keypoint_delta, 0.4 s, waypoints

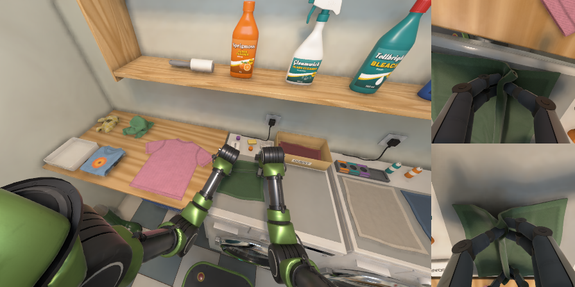R 231 702 455, -1 100 0, -18 0 -98, 0, tips 0 -6 141, 12 9 144, -12 8 144. L 65 737 490, 0 100 0, 15 0 99, 1, tips 0 8 141, 12 -11 145, -12 -10 144. Base. Camera 757, 0 73 69, 100 0 0

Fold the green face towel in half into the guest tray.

R500500500500500500500500500t500520487i500480490m500481490 L500498501500500496502500505t500479488i500522489m500521490 B500500500
